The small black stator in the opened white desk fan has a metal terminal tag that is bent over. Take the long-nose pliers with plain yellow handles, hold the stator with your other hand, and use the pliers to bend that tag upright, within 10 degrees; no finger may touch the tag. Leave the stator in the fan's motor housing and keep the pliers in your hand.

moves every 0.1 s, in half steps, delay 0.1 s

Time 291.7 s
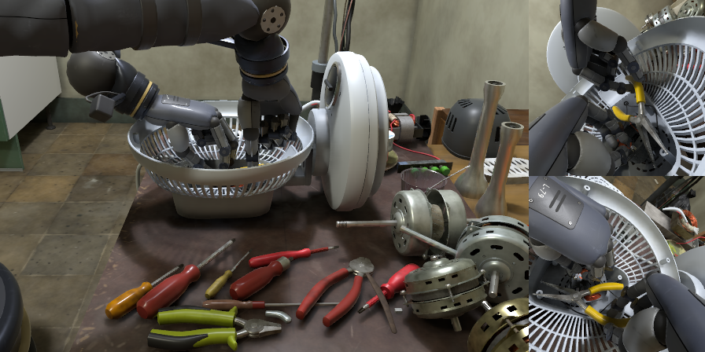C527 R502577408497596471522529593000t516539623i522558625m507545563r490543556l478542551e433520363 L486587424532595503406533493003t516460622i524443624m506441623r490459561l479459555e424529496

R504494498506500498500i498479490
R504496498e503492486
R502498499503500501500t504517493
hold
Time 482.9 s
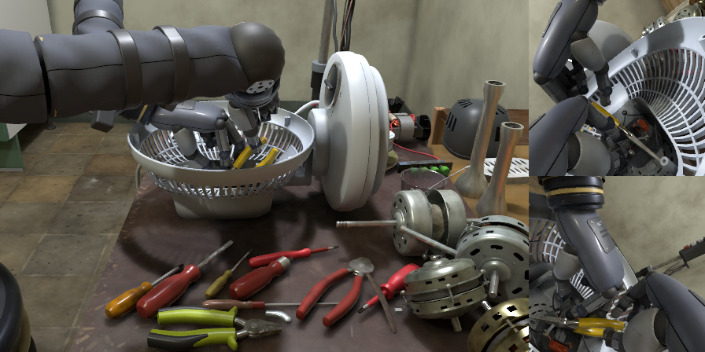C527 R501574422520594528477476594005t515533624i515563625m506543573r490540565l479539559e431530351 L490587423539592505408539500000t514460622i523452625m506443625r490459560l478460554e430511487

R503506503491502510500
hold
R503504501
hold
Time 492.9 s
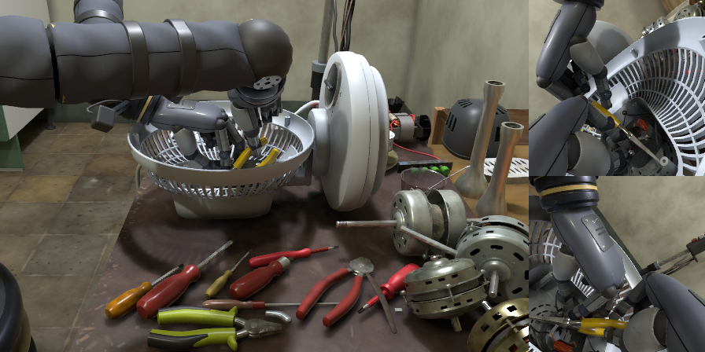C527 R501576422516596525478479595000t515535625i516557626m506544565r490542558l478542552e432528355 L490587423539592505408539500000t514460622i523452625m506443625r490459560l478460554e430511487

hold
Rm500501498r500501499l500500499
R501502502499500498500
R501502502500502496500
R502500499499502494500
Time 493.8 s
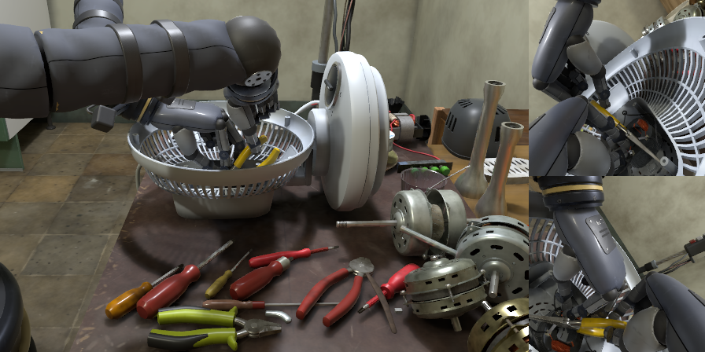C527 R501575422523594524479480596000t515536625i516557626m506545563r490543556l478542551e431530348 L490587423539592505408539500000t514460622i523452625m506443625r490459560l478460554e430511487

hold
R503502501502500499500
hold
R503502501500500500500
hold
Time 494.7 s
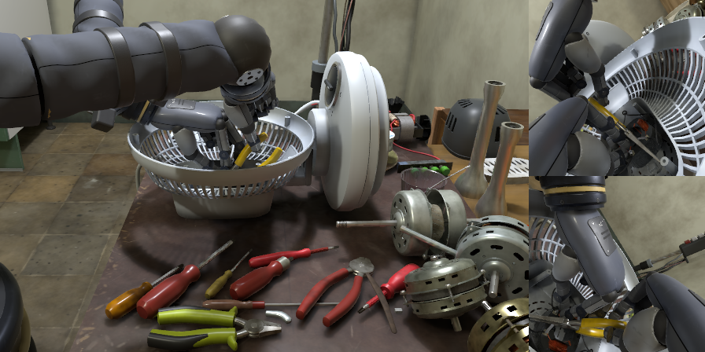C527 R501574422528593525480480596001t515535625i517557626m506545563r490543556l478542551e431531343 L490587423539592505408539500000t514460623i523452625m506443625r490459560l478460554e430511487

R502496499502504495500e497496477
R502496499504504494500
R502496499504504494500
R500500500502504495500
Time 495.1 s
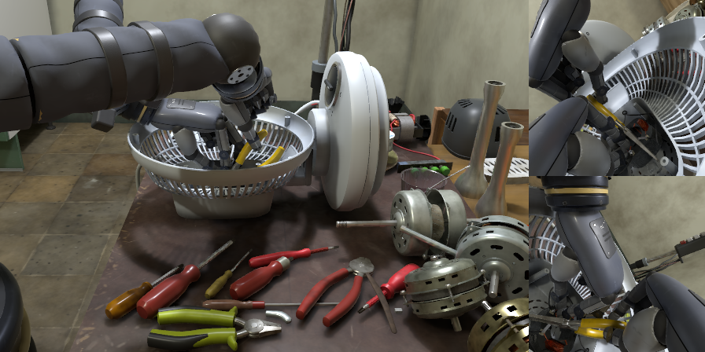C527 R501572422534590526482479596001t515535625i517556626m506545563r490543556l478542551e430531339 L490587423539592505408539500000t514460623i523452625m506443625r490459560l478460554e430511487

hold
R503502501
R503502501500500500500
hold
hold
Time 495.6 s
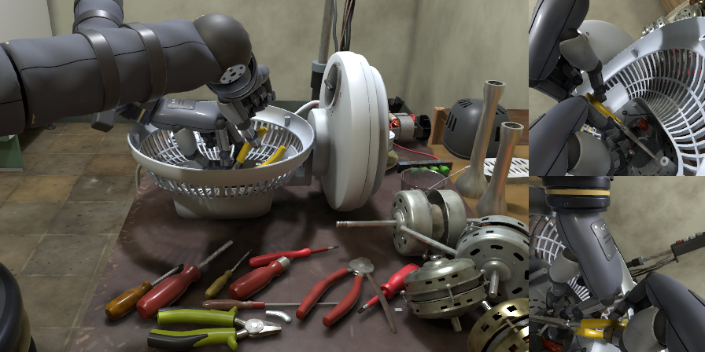C527 R501572422536590526483479596001t515535625i517556626m506545563r490543556l478542551e430532338 L490587423539592505408539500000t514460623i523452625m506443625r490459560l478460554e430511487

R503500501501502497500
R502498499502504495500
R502498499502504495500
R502498499502504495500
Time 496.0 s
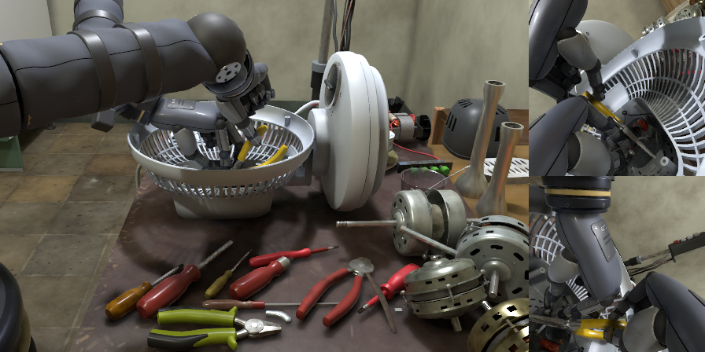C527 R501571422540588526484479596001t515535625i517556626m506545563r490543556l478542551e429532336 L490587423539592505408539500000t514460622i523452625m506443625r490459560l478460554e430511487

R502498499501504493500
R502498499502504495500t504517494i502485494
R502498499501504497500
R504500498501502497500
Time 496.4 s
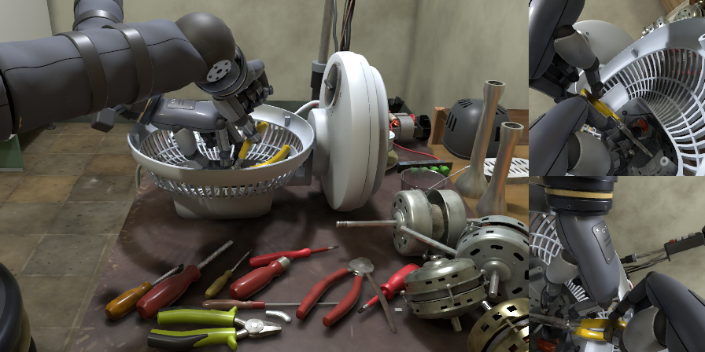C527 R501570422544586526486479597001t515535625i516557626m506545563r490543556l478542551e429532333 L490587423539592505408539500000t514460622i523452625m506443625r490459560l478460554e430511487

hold
R503502501500500500500
hold
hold
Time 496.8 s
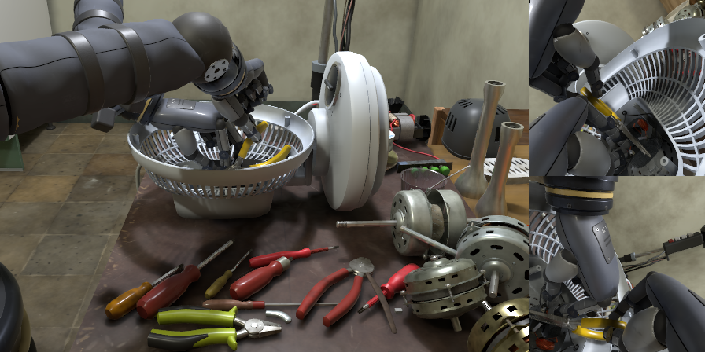C527 R501569421545586526486479597001t515535625i516557626m506545563r490543556l478542551e428532333 L490587423539592505408539500000t514460622i523452625m506443625r490459560l478460554e430511487

R502502499500502500500
hold
R504500500501502497500
R504498500503504497500
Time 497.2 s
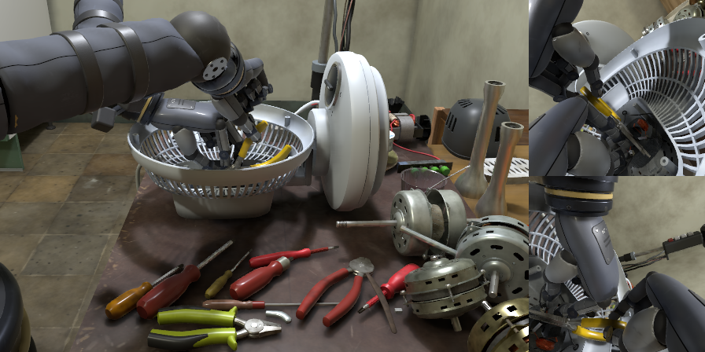C527 R501569421546585525487479597001t516535625i516557626m506545563r490543556l478542551e428532332 L490587423539592505408539500000t514460622i523452625m506443625r490459560l478460554e430511487

R506496498503504497500
R506496498501504497500
R504496500502504495500
R504498500502504495500
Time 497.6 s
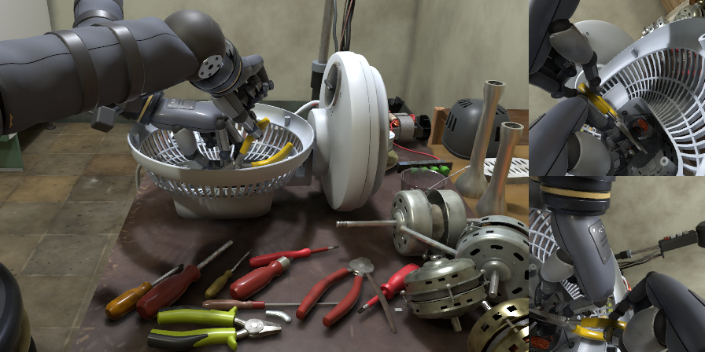C527 R502568421550583525489478597001t515535625i516557626m506545563r490543556l478542551e428532330 L490587423539592505408539500000t514460622i523452625m506443625r490459560l478460554e430511487

R504498498503506497500
R504496498501504497500
R504498498501502497500
hold
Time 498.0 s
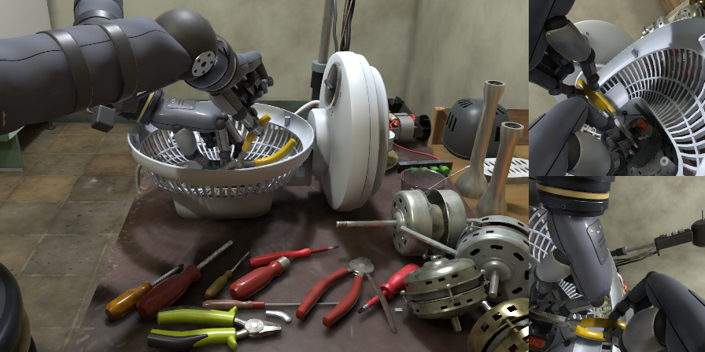C527 R502566421553581525491477597001t516535625i516557626m506545563r490543556l478542551e427531329 L490587423539592505408539500000t514460622i523452625m506443625r490459560l478460554e430511487

hold
R504502498500504500500
R504500498501506497500
R506498498501506497500
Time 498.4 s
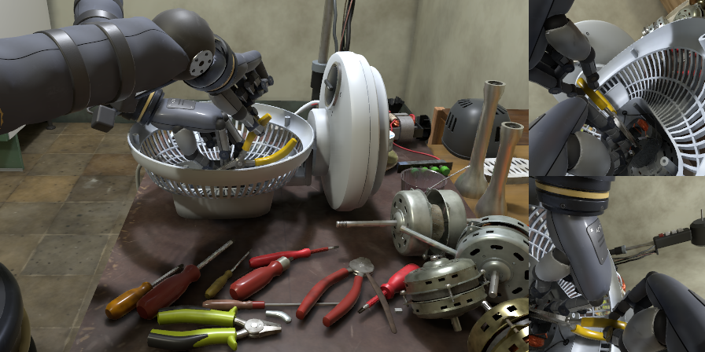C527 R502566420554581524492477597001t516535625i516557626m506545563r490543556l478542551e427531328 L490587423539592505408539500000t514460622i523452625m506443625r490459560l478460554e430511487

R506500499501506497500
hold
R504504500501504497500
hold
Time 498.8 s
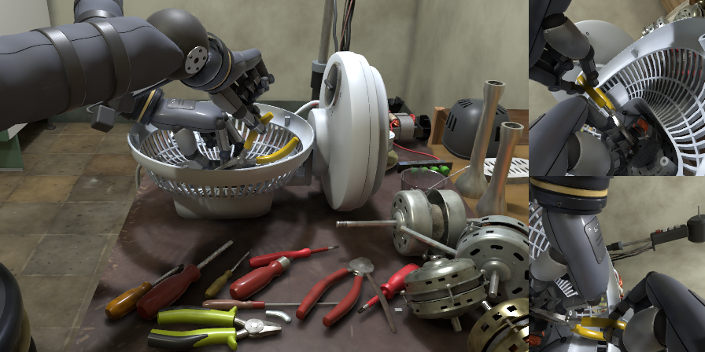C527 R503566420556579522495476597001t516535625i516557626m506545563r490543556l478542551e427530327 L490587423539592505408539500000t514460622i523452625m506443625r490459560l478460554e430511487

R504502500
hold
hold
R503504501501500502500
R504506500t503518494i503483494
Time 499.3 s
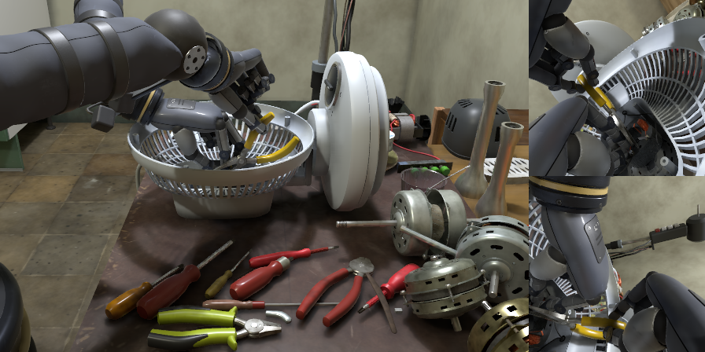C527 R503566420557579522496476597001t516535625i516557626m506545563r490543556l478542551e427530327 L490587423539592505408539500000t514460622i523452625m506443625r490459560l478460554e430511487

R505508502499500503500
R505508502
R505508502499500503500i501482493
R504508500
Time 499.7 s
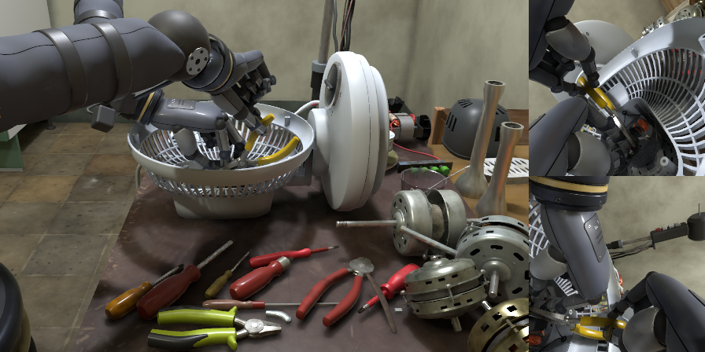C527 R503566420556580522496476597000t517536625i519557627m506545563r490543556l478542551e427531328 L490587423539592505408539500000t514460622i523452625m506443625r490459560l478460554e430511487

R507508501499498503500
R507508501
R507508501500500504500
hold
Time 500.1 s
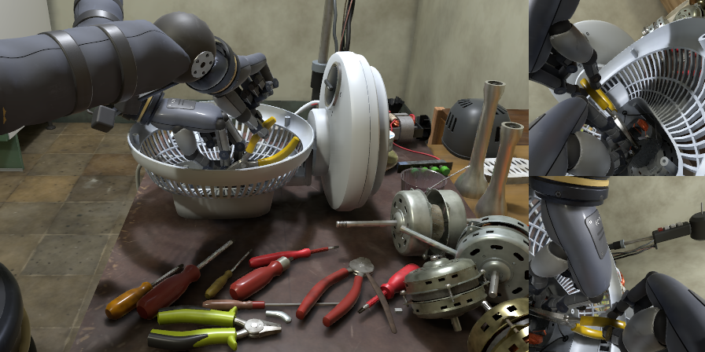C527 R504568420554581522495477597000t517536625i519557627m506545562r490543556l478542551e428531329 L490587423539592505408539500000t514460622i523452625m506443625r490459560l478460554e430511487

R507506501
R507508501499500503500
R507508501500498504500
R507506501500498504500
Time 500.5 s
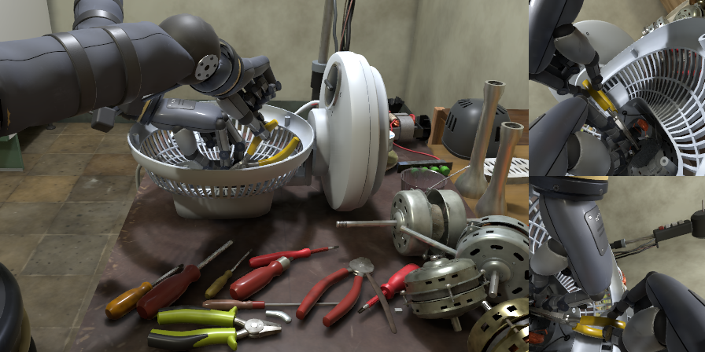C527 R505568421553582522496477597000t517536625i519557627m506545562r490543556l478542551e428532331 L490587423539592505408539500000t514460622i523452625m506443625r490459560l478460554e430511487

R507506501
R505506502499500503500
hold
hold
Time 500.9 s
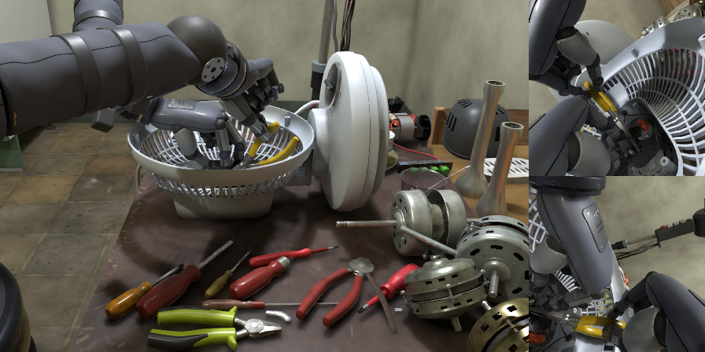C527 R505569421551583522496477597000t517536625i519557627m506545562r490543556l478542551e428532332 L490587423539592505408539500000t514460622i523452625m506443625r490459560l478460554e430511487

hold
R505502502
R507502501500498500500
R505502502501498497500
R503502501
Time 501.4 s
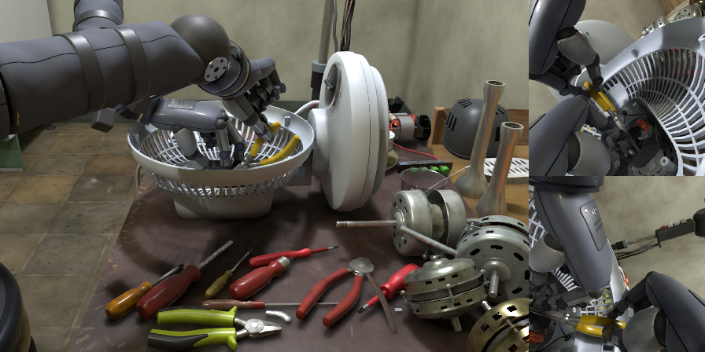C527 R506569421551583522495477597000t517536625i519557627m506545562r490543556l478542551e428532333 L490587423539592505408539500000t514460622i523452625m506443625r490459560l478460554e430511487

R504500498500502496500
R504498498502502495500e500492489
R501500497502502495500e500494489
R499500498502502495500
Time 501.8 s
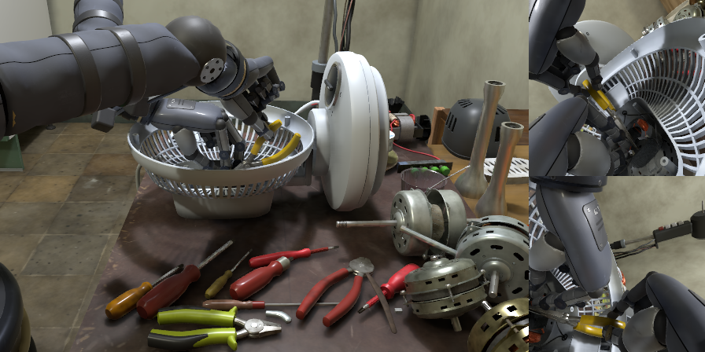C527 R506568421555581523495476597000t517536625i519557627m506545562r490543556l478542551e428531331 L490587423539592505408539500000t514460622i523452625m506443625r490459560l478460554e430511487

R497502499500502496500
R499502498500502496500
R499500498
R501502497501500497500
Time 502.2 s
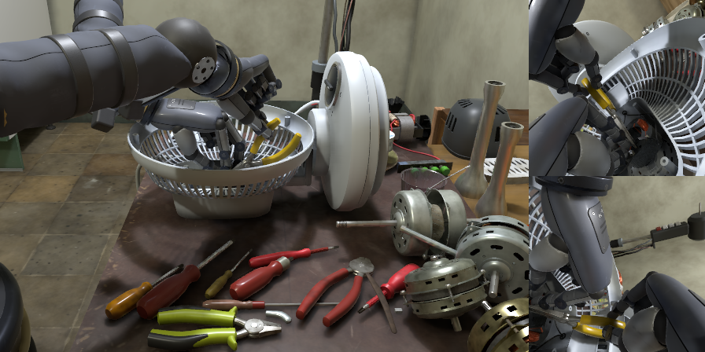C527 R505567420558579522495476597000t517536625i519557627m506545562r490543556l478542551e428531329 L490587423539592505408539500000t514460622i523452625m506443625r490459560l478460554e430511487

R502502499
hold
hold
hold
R502504499499498498500t503516495i500483493
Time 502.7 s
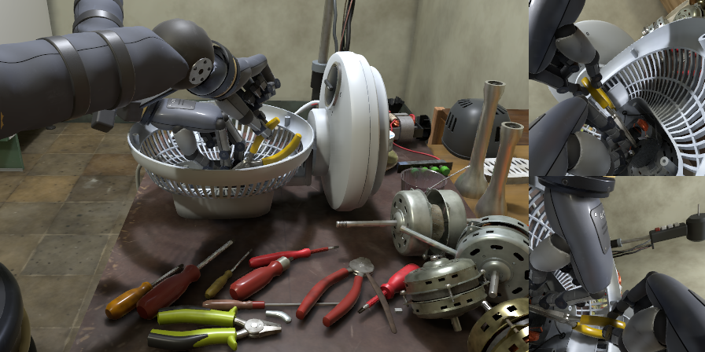C527 R505567420558578523495476597000t517536625i519557627m506545562r490543556l478542551e427531328 L490587423539592505408539500000t514460622i523452625m506443625r490459560l478460554e430511487

R501504497498494496500
R503502497498492496500t502515495i500484494
R502502495500492496500i501486494
R500500496500492496500
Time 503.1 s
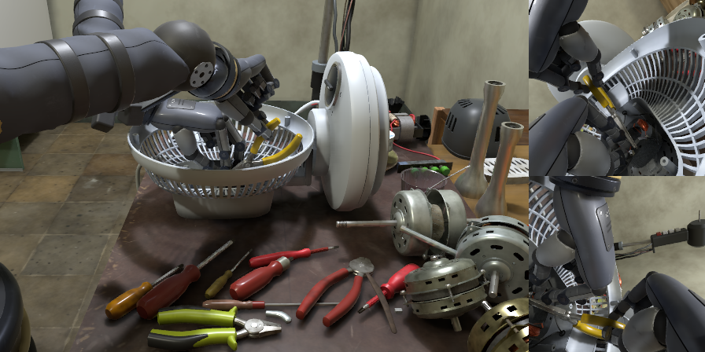C527 R505567420560576525489477597001t517535625i516556626m506545562r490543556l478542551e427533328 L490587423539592505408539500000t514460622i523452625m506443625r490459560l478460554e430511487

R500502496500492496500i502486495
R501502497503490497500
R503504497503490497500
R503504497503490497500
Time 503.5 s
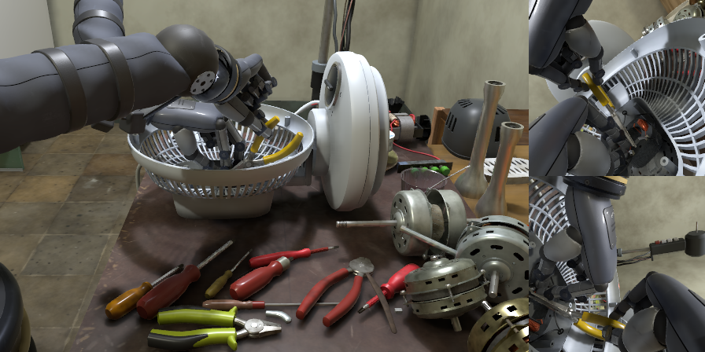C527 R505567419560574530482476595001t517535625i516557626m506545562r490543556l478542551e426535327 L490587423539592505408539500000t514460622i523452625m506443625r490459560l478460554e430511487

R503504497503492497500
R502504495503492497500
R502504495503490497500t500515495
R505504496503490497500
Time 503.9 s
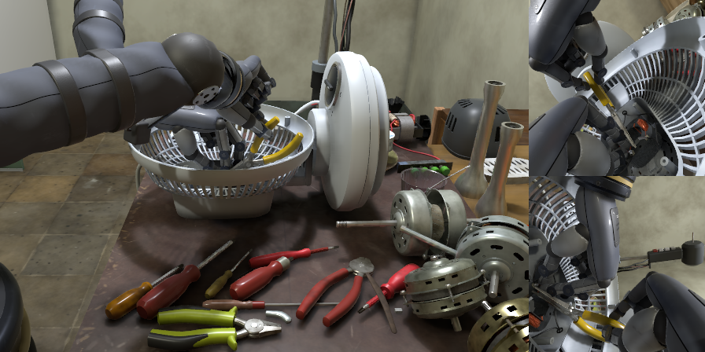C527 R505567418560571536475475593000t518536625i516557626m506545562r490543556l478542551e425538328 L490587423539592505408539500000t514460622i523452625m506443625r490459560l478460554e430511487

R506504498502492495500
R503504497502494495500
R503506497501496497500
R504504498
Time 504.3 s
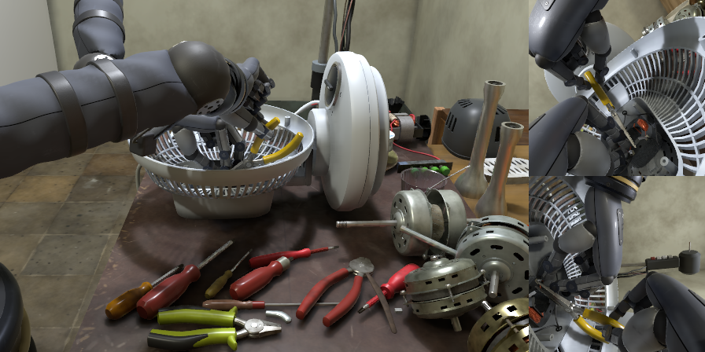C527 R505567417561569540469474592000t518536625i516557626m506545562r490543556l478542551e424540328 L490587423539592505408539500000t514460622i523452625m506443625r490459560l478460554e430511487

Rt499514495i503485494
hold
hold
R502504499501496497500t497514495
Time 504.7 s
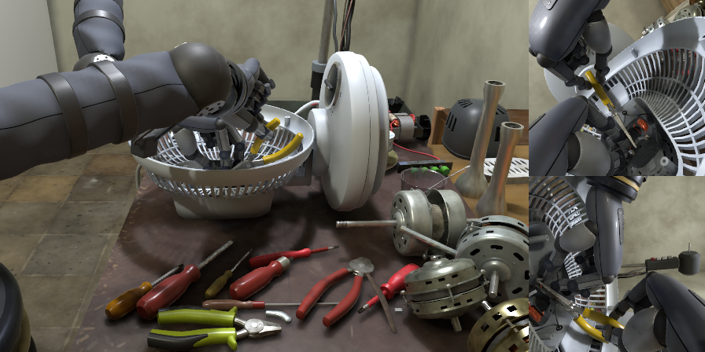C527 R505567417561569540469474592000t518536625i517557626m506545562r490543556l478542551e424540328 L490587423539592505408539500000t514460622i523452625m506443625r490459560l478460554e430511487

R502504499502494495500
R504506498503492492500
R504506498503492492500
R504504498503494492500
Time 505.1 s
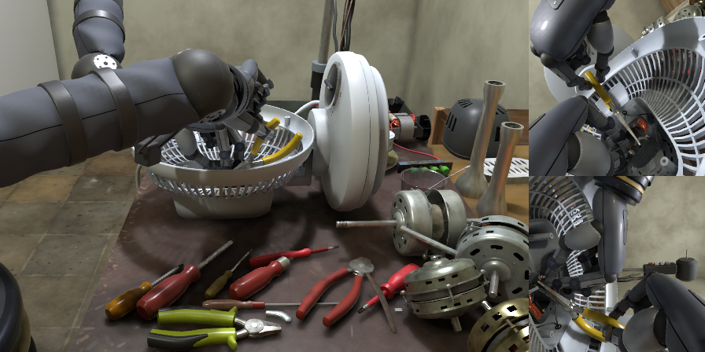C527 R505567417562565544463474589000t517536625i517557626m506545562r490543556l478542551e423543329 L490587423539592505408539500000t514460622i523452625m506443625r490459560l478460554e430511487

R502504499502494495500
R502504499502492495500
R501506497504492494500
R503506497506494493500
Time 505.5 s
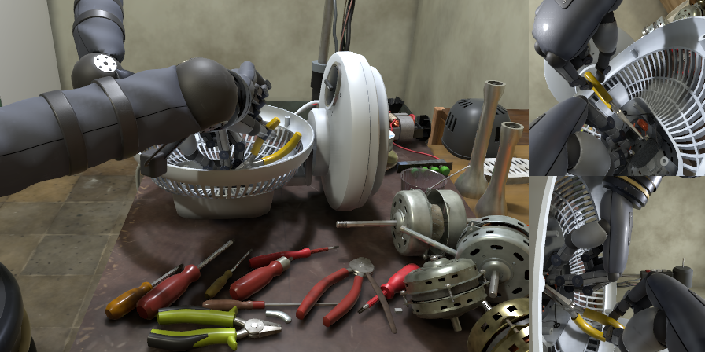C527 R505567417563561549457474587000t517536625i517557626m506545562r490543556l478542551e423545330 L490587423539592505408539500000t514460622i523452625m506443625r490459560l478460554e430511487

R505506496506496493500
R504506498507496495500
R504506498507496495500
R506506498507496497500
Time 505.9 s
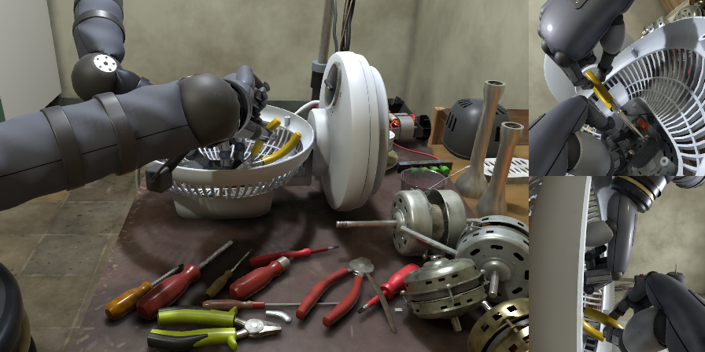C527 R505567416564555554453472584000t516536624i517557626m506545562r490543556l478542551e422548331 L490587423539592505408539500000t514460622i523452625m506443625r490459560l478460554e430511487

R505506496509496496500
R504506498509496496500
R504506498507496495500
hold
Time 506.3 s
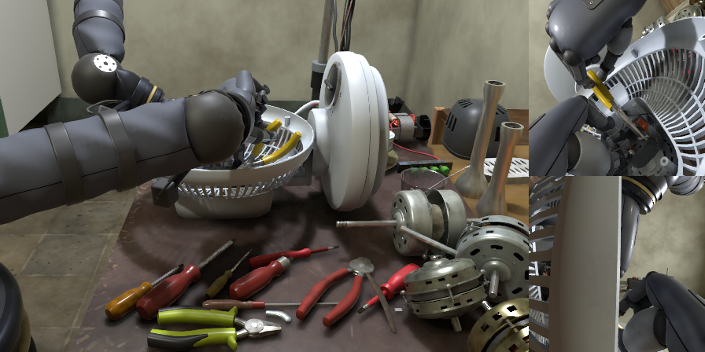C527 R506568416564550559450469581000t516536624i517557626m506545562r490543556l478542551e421550332 L490587423539592505408539500000t514460622i523452625m506443625r490459560l478460554e430511487

R504504498502500499500
hold
hold
R503504501502498499500
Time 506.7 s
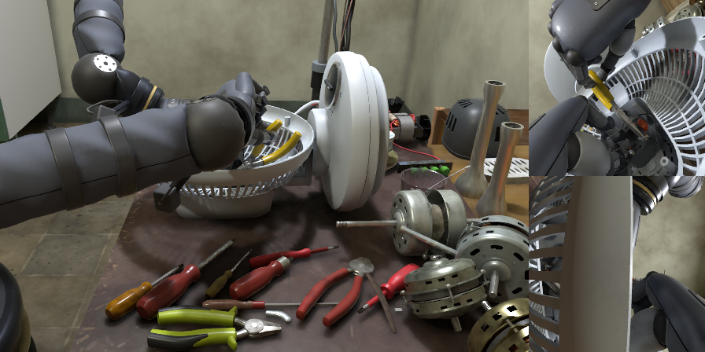C527 R506568416564549559450468580000t516536624i517557626m506545562r490543556l478542551e420551333 L490587423539592505408539500000t514460622i523452625m506443625r490459560l478460554e430511487

hold
R502504499
hold
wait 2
R504504500500498500500t498512496i502486495
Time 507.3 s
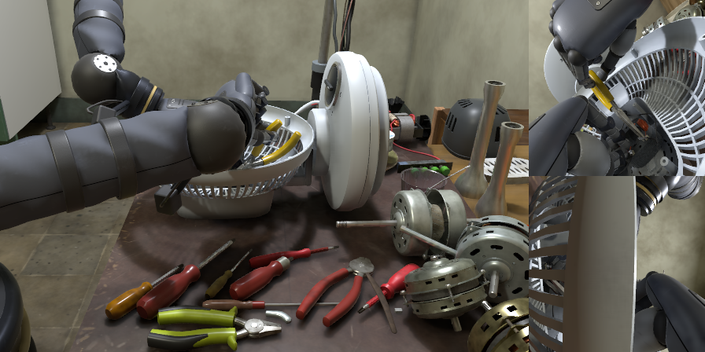C527 R506568416564548560449468580000t516536624i517557626m506545562r490543556l478542551e420551333 L490587423539592505408539500000t514460622i523452625m506443625r490459560l478460554e430511487

R504506498503498501500t497510497i501487496
R506506498503496501500i501488496
R506506498501496502500t498509497i501489496
R506504498502496504500
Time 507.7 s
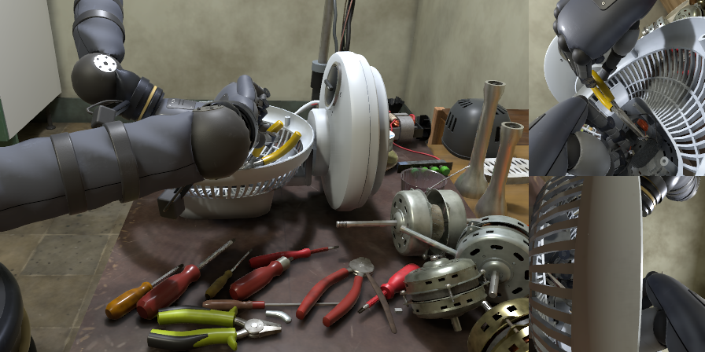C527 R506568415562548563447466578001t515535625i516557626m506545562r490543556l478542551e421550334 L490587423539592505408539500000t514460622i523452625m506443625r490459560l478460554e430511487

R506506498503496503500t499509498i502490497m500500501
R506506498503496501500t499508498
R506506498r500500501l501500501
Rm500500501
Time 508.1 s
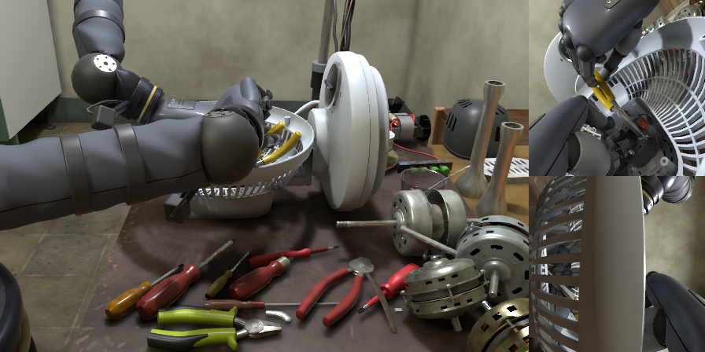C527 R507569415560547565446465576001t515535625i516557626m506545563r490543557l478542552e422550336 L490587423539592505408539500000t514460622i523452625m506443625r490459560l478460554e430511487

hold
Ri501490497m500500501
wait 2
R503504501499498503500
R504506500
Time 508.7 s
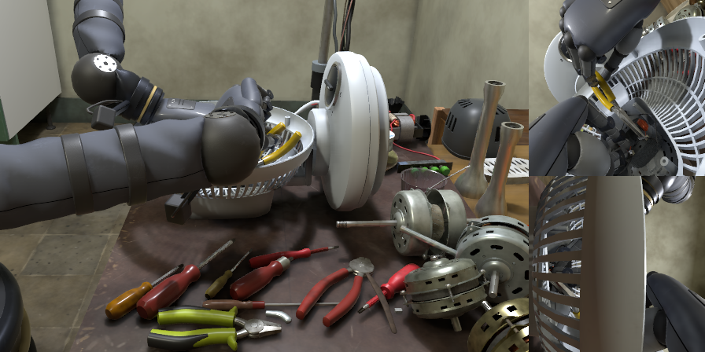C527 R507569415560547565445465576001t515535625i516557626m506545564r490543557l479542552e422550336 L490587423539592505408539500000t514460622i523452625m506443625r490459560l478460554e430511487

R507506501500500504500
R506506499499500507500
R506506499499500507500
R509506501499500507500
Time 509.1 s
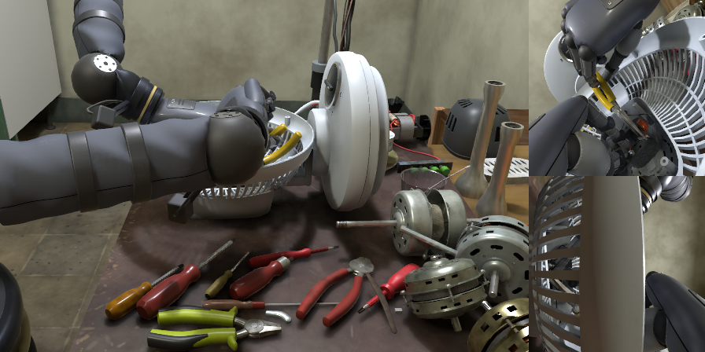C527 R507569415557550565446463576001t515535625i516557626m506545564r490543557l479542552e423548338 L490587423539592505408539500000t514460622i523452625m506443625r490459560l478460554e430511487

R507506501498498505500
R504506500
R504504500499500503500
hold
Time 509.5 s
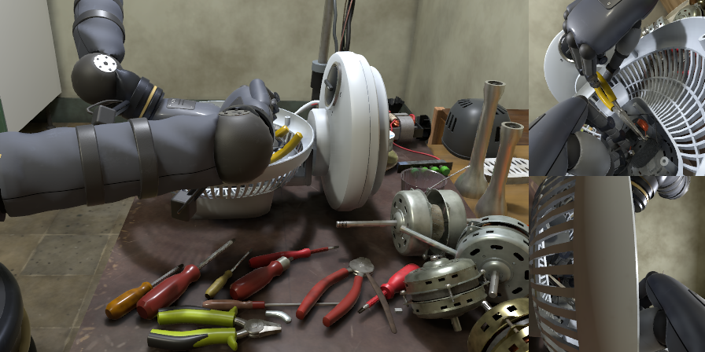C527 R508570415555552565447462576001t515535625i516557626m506545564r490543557l479542552e424547340 L490587423539592505408539500000t514460622i523452625m506443625r490459560l478460554e430511487

hold
hold
hold
R504504500499502503500
R506506499497502503500
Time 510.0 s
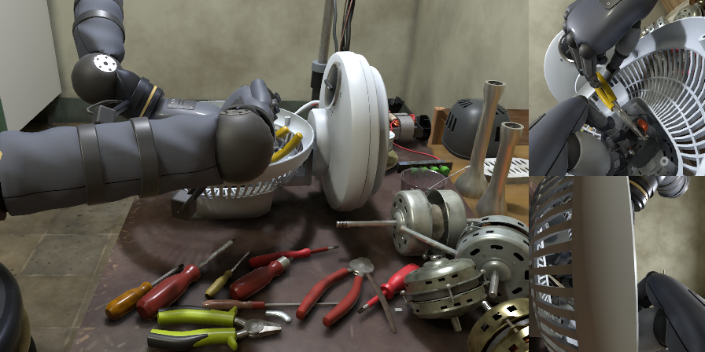C527 R508570415555553565447462576001t515535625i516557626m506545564r490543557l479542552e424547339 L490587423539592505408539500000t514460622i523452625m506443625r490459560l478460554e430511487

R506506499495502504500
R506506499496502506500
R506506499496504506500
hold
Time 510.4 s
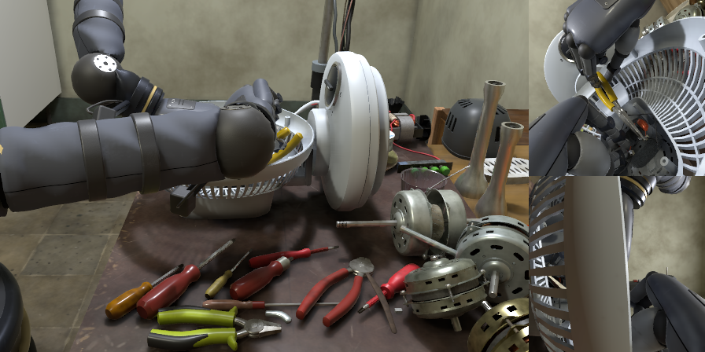C527 R508570415554556562450462578001t515535625i516557626m506545564r490543557l479542552e424546339 L490587423539592505408539500000t514460622i523452625m506443625r490459560l478460554e430511487

R504508500497502503500
Re506492499
R505506502
hold
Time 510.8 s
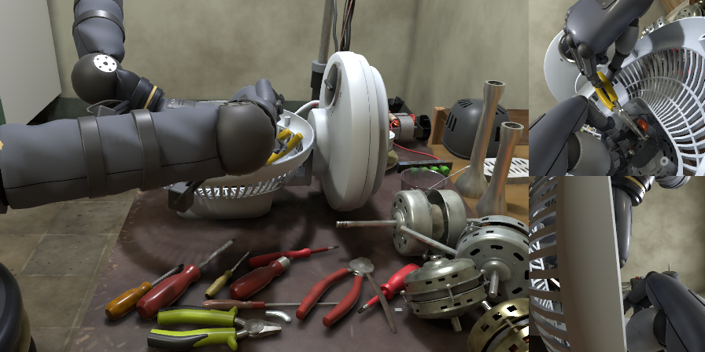C527 R509570415554558561452462579001t515535625i516557626m506545564r490543557l479542552e425545339 L490587423539592505408539500000t514460622i523452625m506443625r490459560l478460554e430511487

hold
R504506500498500501500
R505506502496502502500
R507506501495504504500
